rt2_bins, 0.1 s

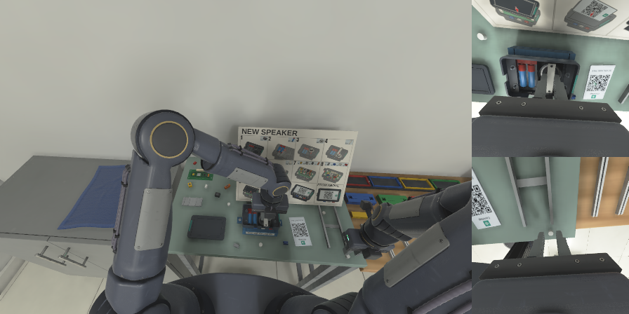R 268 -353 41, 0 0 -100, 0 -100 0, 23. L 364 -83 50, 0 0 -100, 0 -100 0, 13. Base. Camera 52 4 695, 68 5 -73, 7 -100 0

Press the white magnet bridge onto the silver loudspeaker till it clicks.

0 128 128 128 128 128 128 202 128 128 125 128 128 128 240 128 128 128
